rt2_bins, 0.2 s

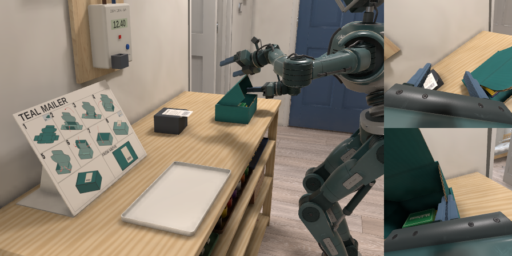R 501 -107 102, 99 -1 -13, -1 -100 -3, 2. L 541 142 246, 89 -27 -38, -45 -67 -59, 80. Base. Camera 146 1687 556, 32 -88 -34, -94 -34 0

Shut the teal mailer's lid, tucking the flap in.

0 128 128 128 128 128 128 255 133 93 142 154 147 113 70 128 128 128
